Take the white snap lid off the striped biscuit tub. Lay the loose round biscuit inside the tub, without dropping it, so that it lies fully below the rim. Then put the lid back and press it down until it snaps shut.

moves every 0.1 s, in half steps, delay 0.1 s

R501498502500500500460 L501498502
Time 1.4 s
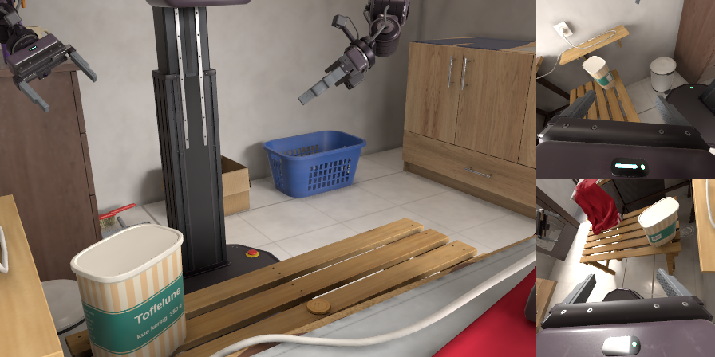C522 R391556515569564467434539436110e356441519 L514562520421552467484534593110e575478607

R509496492502506492460 L508502502499490502500
R521494477506514481460 L518508503500476506500
R530494469507518475500 L524512503502468509500
R531494465506520473500 L527512502502464507500
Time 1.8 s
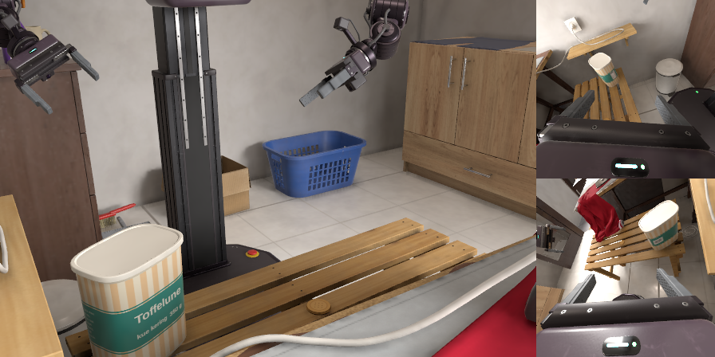C522 R394555511573558464434547442110e355443520 L516563520424550458472533590110e575479611

R532492463506520473460 L529512502502464507500
R531492465508520473460 L526510503502466509500
R529494465508520473460 L528512504502464509500
R529494465508520473460 L529512502500464508500
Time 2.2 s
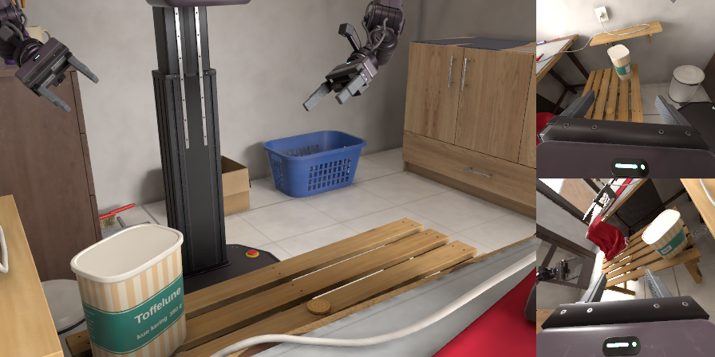C522 R401554502578545455437564455070e349449523 L522566520435547440447529580110e576483621

R529492465508520473460 L530512503500466506500
R529492465508520473500 L530512505502466507500
R527494464508520473500 L530512505502464509500
R527494464508520473500 L528514504500464508500
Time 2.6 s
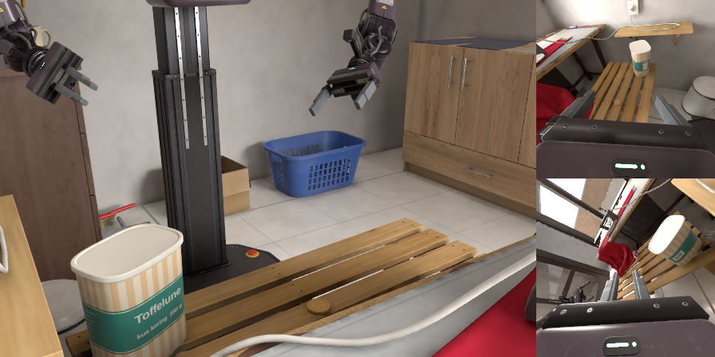C522 R408553494578531446447579469025e344457525 L529569520451544425425524562110e575487628

R527492466505520474500 L530514505500464508500
R527492466505520474500 L530512505502466509500
R527494464508520473500 L529512507502466507500
R525494464508520473500 L529514507502464507500
